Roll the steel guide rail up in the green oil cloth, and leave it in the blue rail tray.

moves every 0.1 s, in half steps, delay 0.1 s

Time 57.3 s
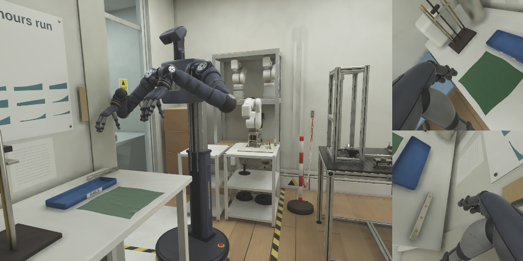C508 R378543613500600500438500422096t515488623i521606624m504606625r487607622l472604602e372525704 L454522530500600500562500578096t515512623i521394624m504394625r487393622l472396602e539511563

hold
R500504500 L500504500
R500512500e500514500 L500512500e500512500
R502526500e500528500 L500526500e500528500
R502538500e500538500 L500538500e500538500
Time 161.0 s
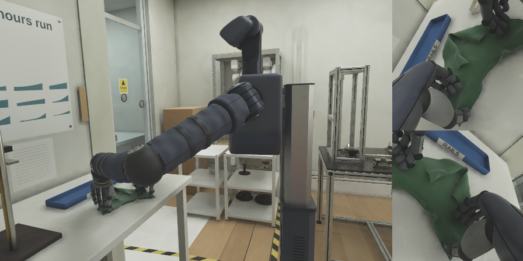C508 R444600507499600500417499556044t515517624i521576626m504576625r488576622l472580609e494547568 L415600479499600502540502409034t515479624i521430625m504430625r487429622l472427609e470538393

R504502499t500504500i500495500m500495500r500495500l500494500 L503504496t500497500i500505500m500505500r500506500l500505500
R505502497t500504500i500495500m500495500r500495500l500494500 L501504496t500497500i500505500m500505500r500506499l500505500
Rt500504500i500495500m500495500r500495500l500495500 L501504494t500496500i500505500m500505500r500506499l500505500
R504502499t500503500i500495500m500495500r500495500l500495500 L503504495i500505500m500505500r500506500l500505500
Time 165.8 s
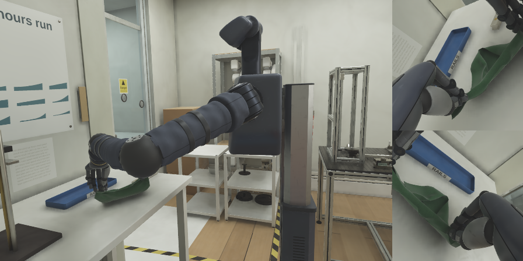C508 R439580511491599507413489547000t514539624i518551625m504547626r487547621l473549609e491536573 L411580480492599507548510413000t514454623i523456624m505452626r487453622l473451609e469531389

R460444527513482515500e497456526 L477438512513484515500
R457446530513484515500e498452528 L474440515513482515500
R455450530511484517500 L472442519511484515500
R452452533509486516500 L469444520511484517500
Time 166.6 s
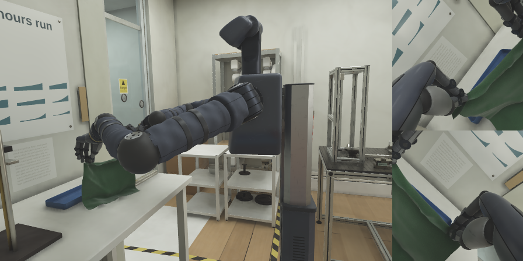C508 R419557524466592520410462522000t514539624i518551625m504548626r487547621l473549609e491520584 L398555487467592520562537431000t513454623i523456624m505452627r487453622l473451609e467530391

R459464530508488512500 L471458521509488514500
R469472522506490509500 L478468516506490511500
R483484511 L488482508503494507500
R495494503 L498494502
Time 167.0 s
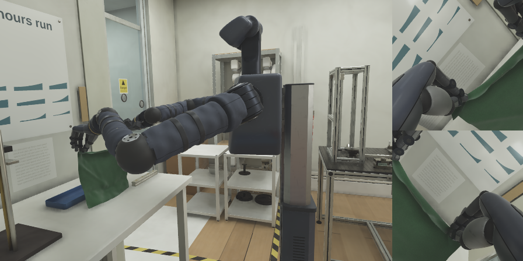C508 R410550530456587522413453511000t514539624i518551625m504548626r487547621l473549609e493515588 L391546492456587521564547439000t513454623i523456624m505452627r487453622l473451609e465532397

R500498500500500502500
hold
hold
hold
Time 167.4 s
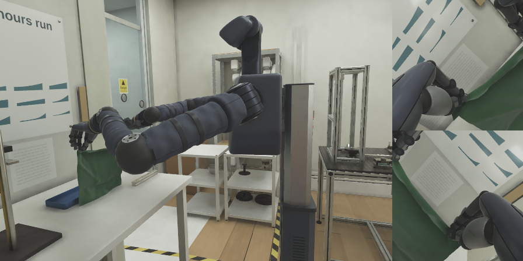C508 R409549531454586521413452510000t514539625i518551625m504547626r487547621l473549609e493515589 L391545492455587521564548440000t513454623i523456624m505452627r487453622l473451609e464532397

hold
hold
R502500498
hold
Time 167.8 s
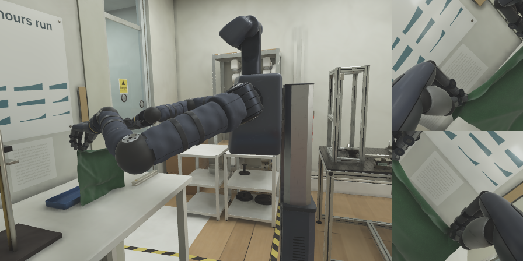C508 R409549531454586521413452510000t514539625i518551625m504547626r487547621l473549609e493515589 L391545492455587521564548440000t513454623i523456624m505452627r487453622l473451609e464532397

hold
R500500500
hold
hold
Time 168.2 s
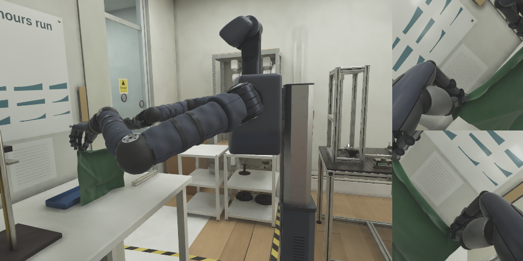C508 R409549531454586521413452510000t514539625i518551625m504547626r487547621l473549609e493516589 L391545492455587521564548440000t513454623i523456624m505452627r487453622l473451609e464532397

hold
hold
hold
hold
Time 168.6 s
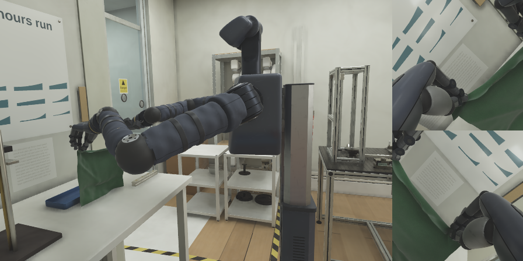C508 R409549531454586521413452510000t514539625i518551625m504547626r487547621l473549609e493516589 L391545492455587521564548440000t513454623i523456624m505452627r487453622l473451609e464532397

hold
hold
hold
hold
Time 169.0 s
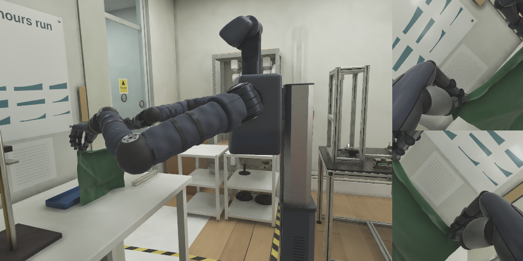C508 R409549531454586521413452510000t514539625i518551625m504547626r487547621l473549609e493516589 L391545492455587521564548440000t513454623i523456624m505452627r487453622l473451609e464532397

R491486504 L491488506
R482472509 L480474510
R472460515 L468462516
R466456518e498470500 L460458518
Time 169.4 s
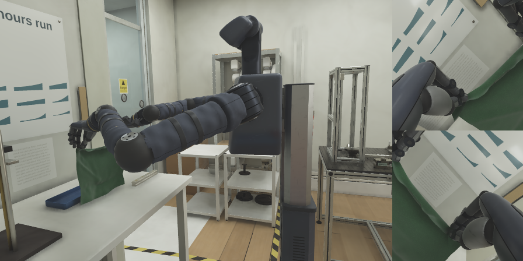C508 R407546532454586521413451510000t514539625i518551625m504547626r487547621l473549609e493514588 L389542493455587521564548440000t513454623i523456624m505452627r487453622l473451609e463530399

R455464521 L450470525
R450482523 L448490524
R460510518498500498500 L466520516500500498500
R473528511498500498500 L489536504498500498500
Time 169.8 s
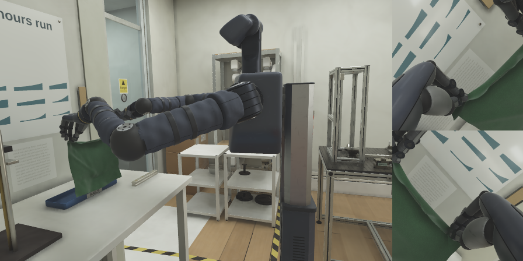C508 R398539536455587521413452510000t514539625i518551625m504547626r487547621l473549609e492510587 L379537498455587521564548439000t513454623i523456624m505452627r487453622l473451609e458526408

R507542495499500496500 L520548490497500495500
R539544481497500495500e505516507 L543546478497500495500
R554546476497500495500 L554546474497498493500e521516457
R554546476497500493500 L554548474498500491500e523514460
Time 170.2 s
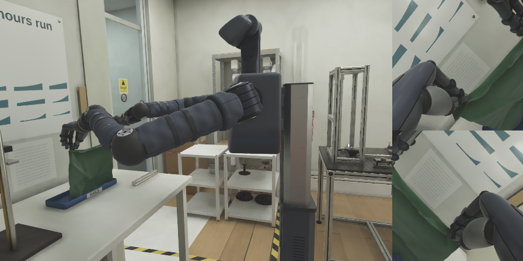C508 R398547535458588520411455511000t514539624i518551625m504548626r487547621l473549609e492513587 L382546497458589520565545439000t513454623i523456624m505452627r487453622l473451609e460530405

R551550478496500489500 L552550476496500489500e524514464
R550552477495500487500 L550554477494500489500e523514468
R550552477495500487500 L550554477494500489500e520510471
R550552477495500487500 L552554476495500487500
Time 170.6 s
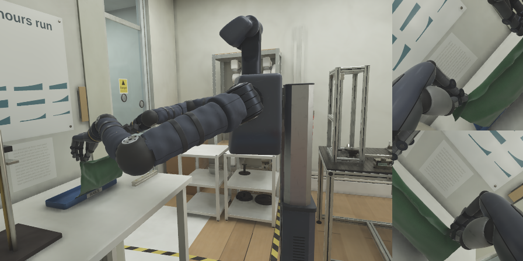C508 R410558530464592517409461512000t514539624i518551625m504548626r487547621l473549609e493518588 L393557491464592517568538438000t513454623i523456624m505452627r487453622l473451609e465533397

R552554476493500486500 L552554476493500486500
R552552476493500486500 L551554478493500486500
R550552477495500487500 L550554477495500487500
R547552479495500487500 L550552477495500487500
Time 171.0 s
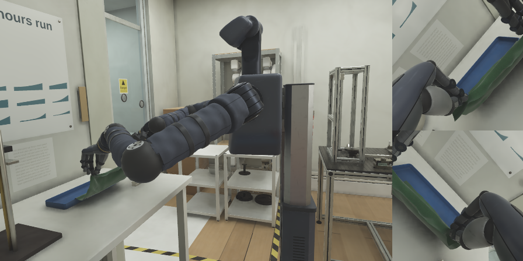C508 R421570525473595512405471514000t514539624i518551625m504548626r487547621l473549609e495524588 L405569486473595512572529436000t513454623i523456624m505452627r487453622l473451609e470536392

R547550479495500487500e505522497 L548550477494500489500
R545546479495500487500e505520497 L545548479494500489500
R541542480495500487500e505520497 L543544480495502487500
R539540481495500487500 L540542482493502486500
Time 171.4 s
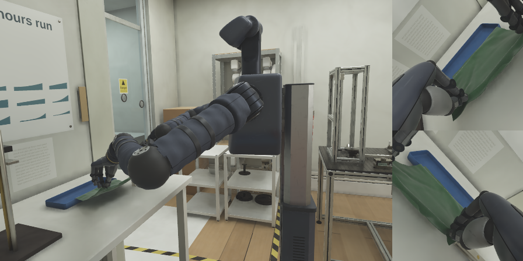C508 R432580520482598508403481515000t514539624i518551625m504548626r487547621l473549609e496530587 L415580481481598509574520435000t513454623i523456624m505452627r487453622l473451609e474538387

R536538483495500487500 L536540483493500486500
R536538483495500487500 L536538485495500487500
R536534483494500489500 L536534483494500489500
R534528484494498491500 L534528482494500489500
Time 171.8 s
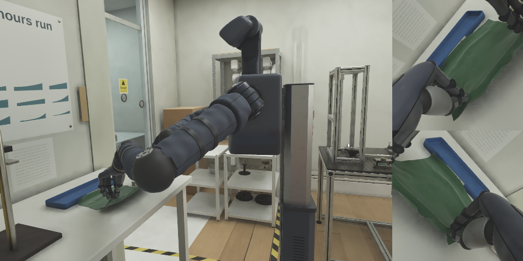C508 R440589516492600504402491516000t514539624i517551626m504548626r487547621l473549609e497535586 L424589477491600504575509434000t513454623i523456624m505452627r487453622l473451609e477538384

R531520486496498491500 L534520484496500491500
R529514488497500493500e500504498 L529514488497500493500
R523508488497500495500 L522510490497500495500
R516506493499500496500 L518508491499500496500
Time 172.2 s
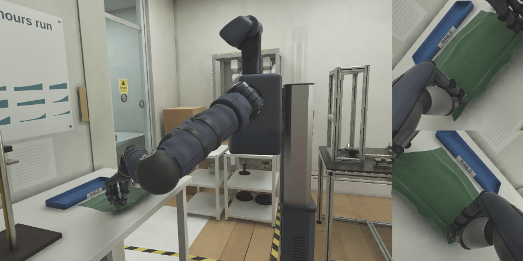C508 R447594513498600501401498515000t514539624i517551626m504548626r487547621l473549609e498538586 L431594473498600501575502434000t513454623i523456624m505452627r487453622l473451609e479538382

R509504498 L511504496
hold
hold
R500500500
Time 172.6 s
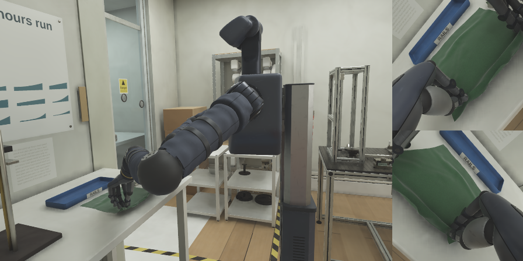C508 R450595512500600500401500515000t514539624i517551626m504548626r487547621l473549609e498538585 L434595472500600500575501434000t513454623i523456624m505452627r487453622l473451609e480538381

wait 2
R502502498t503518493i502488496m501497498r500503501l499503501 L502502498t503486494i497504498m500504497r500497501l499498501
R504504499t502500499i503505501m500513501r499512502l497513503 L504504499t502504500i498490503m499490500r500488501l497487502
R507504497t501478501i503523502m500527501r498529502l498531501 L507506497t502526502i500473503m499476500r499474501l498473501
R509506496t500470500i501532500m500536501r499530500l501532499 L509506496t503534502i500469502m500471500r500473500l500472499
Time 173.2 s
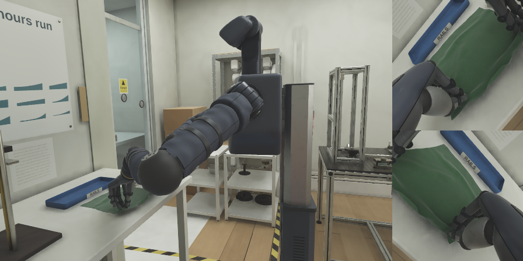C508 R450595511500600500401500515001t515539624i520554626m504555626r487555623l470558612e498539585 L434595472500600500575501434000t512455623i521452625m504445626r487445623l471442611e481538380

R511504494t500474500i501523499m500523499r501519499 L511504494t502526501i499476500m500480499r501484499l501485499
R511502496t500488499i500513498r502510498l502509498 L511502494t500512499i499486498m500490498r501490499l502491498
R509498496r501506499l501503499 L509498496m500496499
R509494498 L507494497
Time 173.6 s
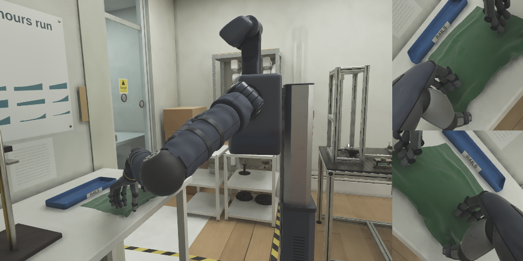C508 R452596510500600500401500516059t515510624i521583626m504584626r487582622l472586610e499540585 L436596471500600500575501434051t515486624i521421626m504420625r487421622l472419610e482538379

R506482501 L503484496i500499500
R503472507 L499472496
R500460512 L495458493
R497452524 L490446488498500498500
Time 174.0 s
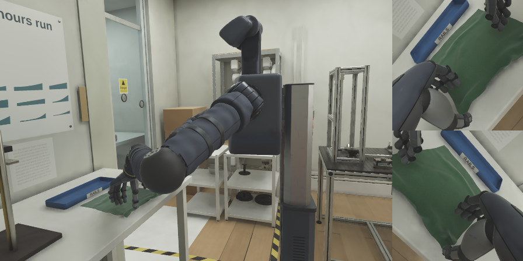C508 R453592511500600500401500515060t515509624i521585626m504584626r487585622l472587609e498539585 L437592470500600501575501434053t515487624i521419625m504419625r487419622l472417609e482537378

R490460551500502500500e516466544 L479438473495500495500
R478472577e529466559 L470438459492500490500
R471484592e542472566 L468446457490500490500
R468490596498502500500e545474560 L473458464492500490500
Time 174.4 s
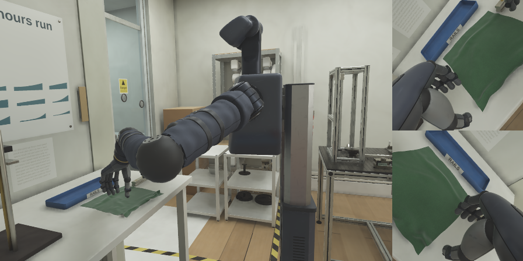C508 R450584523500600501401500516060t515509624i521585626m504584626r487585622l472587609e502532594 L432579463504600496575494434053t515487624i521419625m504419625r487419622l472417609e482530376

R466490597 L484476478
R468492596500502500500
R469496592 L500500500
R468500585
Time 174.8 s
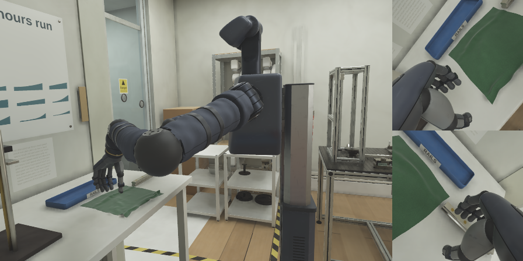C508 R443582544500600500402500518060t515509624i521585626m504584626r487585622l472587609e512527606 L429575459508600494575490435053t515487624i521419625m504419625r487419622l472417609e481526375

R466510575500502500500
R469518563
R474518546e511496508
R481514533e505494505
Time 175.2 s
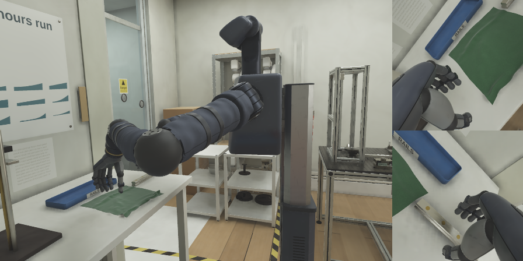C508 R437584558500600500402500518060t515509624i521585626m504584626r487585622l472587609e518526611 L429575459508600494575490435053t515487624i521419625m504419625r487419622l472417609e481526375

R490508518
hold
hold
hold
hold
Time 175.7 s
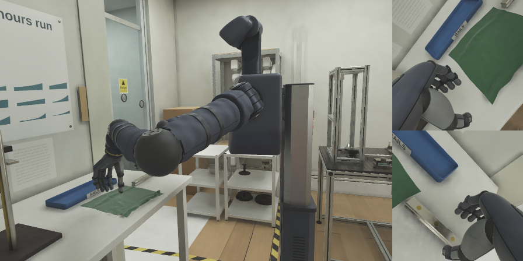C508 R434586563500600500402500519060t515509624i521585626m504584626r487585622l472587609e519525612 L429575459508600494575490435053t515487624i521419625m504419625r487419622l472417609e481526375

R497518495500498500500t500505500i500496500m500495500r500496500l500496500
R494536491t500506500i500495500r500495500l500495500
R495544493t500506500i500495500m500495500r500495500l500496500
R498540498t500504500i500495500m500494500r500495500l500496500
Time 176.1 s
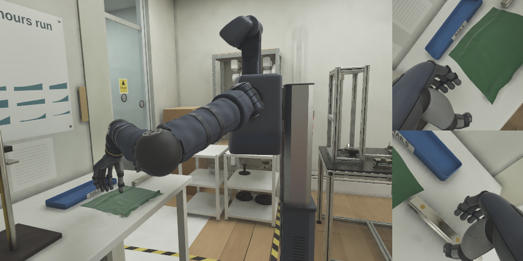C508 R434591562500600500402500518051t515514624i521581626m504580626r487581622l472582609e518527611 L429575459508600494575490435053t515487624i521419625m504419625r487419622l472417609e481526375

R502532500t500504500i500495500m500494500r500495500l500496500
R502522500t500504500i500495500m500494500r500495500l500496500
R500514500t500504500i500494500m500494500r500494500l500496500
R500510500t500504500i500495500m500494500r500494500l500496500
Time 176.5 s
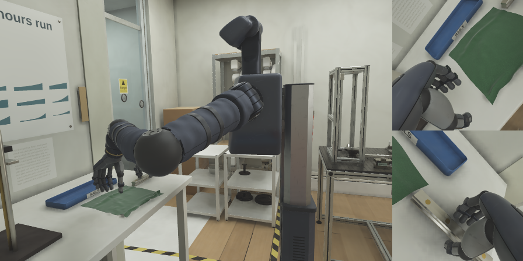C508 R434597562500600500402500518040t515519624i521574626m504572626r487574622l472578609e518531610 L429575459508600494575490435053t515487624i521419625m504419625r487419622l472417609e481526375

Rt500504500i500494500m500494500r500494500l500496500
Rt500504500i500494500m500494500r500494500l500496500
Rt500504500i500494500m500494500r500494500l500495500
Rt500504500i500494500m500494500r500494500l500495500
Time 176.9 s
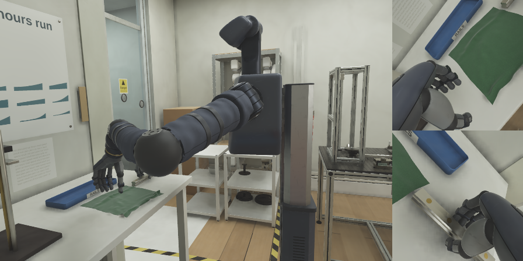C508 R433598562500600500402500518027t515523624i521567626m504564626r487566622l472572609e518532609 L429575459508600494575490435053t515487624i521419625m504419625r487419622l472417609e481526375

Rt500505500i500499500m500494500r500494500l500495500
Rt500505500m500499499r500494500l500495500
Rt500502500m500501499r500494500l500494500
Rt501514496i500489497m500493497l500491500
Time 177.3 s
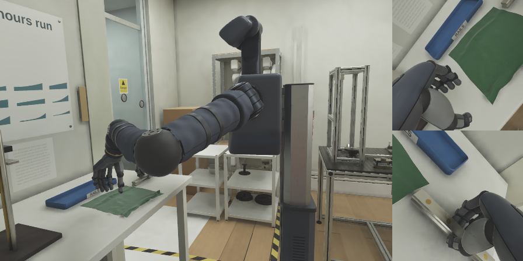C508 R433598562500600500402500518021t515528625i521566626m504562626r487559622l472565609e518532609 L429575459508600494575490435053t515487624i521419625m504419625r487419622l472417609e481526375

Rt503529489i499480494m501488496r501495498
Rt504539481i499475490m501485494r501492497
Ri499477491
Rt504539481i499476491m500486494r501494497l500498500
Rr501493497
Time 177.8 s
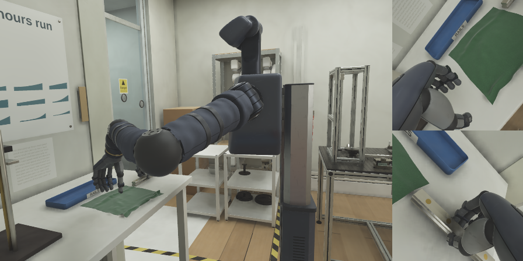C508 R433598562500600500402500518017t516530624i520563626m504560626r487557622l472557609e518532609 L429575459508600494575490435053t515487624i521419625m504419625r487419622l472417609e481526375

Ri501476490
hold
R500492500
R501482496
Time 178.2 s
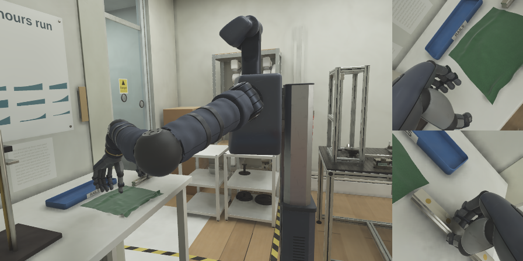C508 R434598562500600500402500518016t518530624i522563626m503559626r488556622l472556609e518531609 L429575459508600494575490435053t515487624i521419625m504419625r487419622l472417609e481526375

R504464491t500539480r500495498
R508448479
R514450450e481484492
R516464422500502500500e464496474
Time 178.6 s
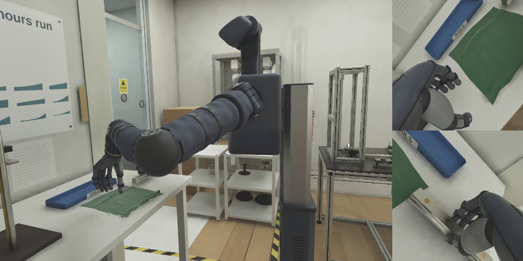C508 R434593560500600500402500518016t518529624i523562626m503559626r487556622l472556609e518530610 L429575459508599494575490435053t515487624i521419625m504419625r487419622l472417609e481526375

R516480403500504500500e453508460
R515490397500506500500e447514448
R517494395500506500500e446516442
R519494396500504500500t499539481i497477490r501494497e448520434
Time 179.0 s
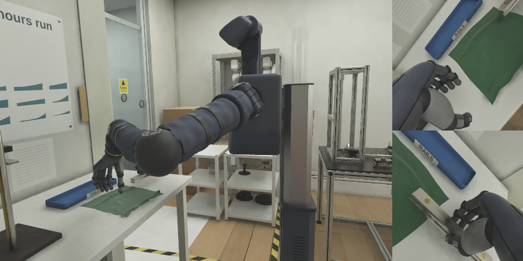C508 R438589541500600500402500520016t518529624i523562626m503559626r487556622l472556609e509531602 L429575459508599494575490435053t515487624i521419625m504419625r487419622l472417609e481526375

R519494396500504500500e449518428
R517492397500506500500e451516423
R517494397e454514417
R517496395500504500500e458514414
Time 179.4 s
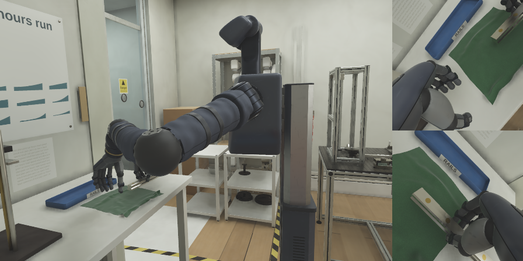C508 R441588519500600500403500524016t518530624i520562626m503559626r487555621l472556609e498535587 L429575459508600494575490435053t515487624i521419625m504419625r487419622l472417609e481526375

R517494397500506500500e464514409
R516496401e470512408
R514512421500502500500t498539481r501495498e482514427
R511530447e494518448
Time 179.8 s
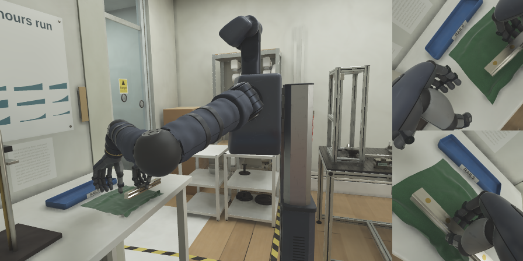C508 R445588496500600500404500528016t518530624i520562626m503559626r487555621l472556609e490538568 L429575459508600494575490435053t515487624i521419625m504419625r487419622l472417609e481526375

R506536471e501520467
R503532484e504518480
R501522494e504512491
R502514498e503506496
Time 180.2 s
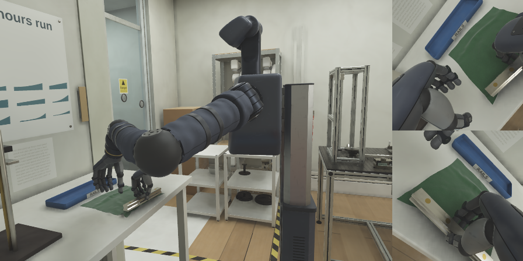C508 R446596488500600500404500528016t517530624i520562626m503559626r487556622l472556609e490542560 L429575459508600494575490435053t515487624i521419625m504419625r487419622l472417609e481526375

Rt497539481e500502498
R502498500
hold
hold
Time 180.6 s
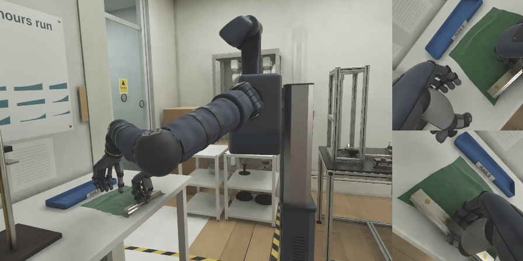C508 R446598488500600500404500528016t517530624i520562626m503559626r487556622l472556609e490543559 L429575459508600494575490435053t515487624i521419625m504419625r487419622l472417609e481526375

R500502500500502500500t497521493i500488496m501493497r501497499 L493502507
Rt500501500i500499500m500499500r500499500 L485506515502502502500
Rt500499500i500502500m500501500r500501500l500502500 L478508520
Rt500498500i500503500m500503500r500503500l500503500 L475508521504502503500
